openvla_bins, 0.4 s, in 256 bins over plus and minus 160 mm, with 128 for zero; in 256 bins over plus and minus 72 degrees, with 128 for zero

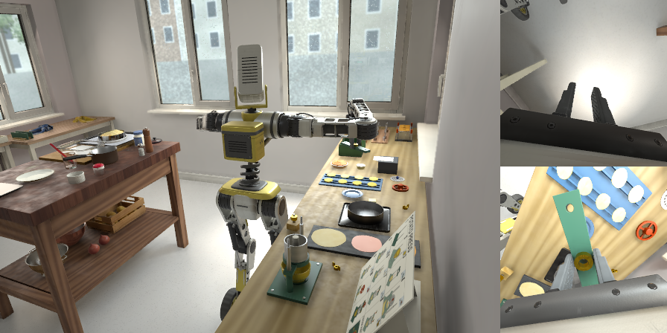R 536 -107 1736, 6 94 34, 91 -20 37, 32. L 14 -76 2179, 7 94 34, -54 -26 80, 28. Base. Camera 807, -6 -94 -35

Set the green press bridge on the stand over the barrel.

128 128 127 128 128 128 0 129 128 128 128 128 128 64 79 131 114
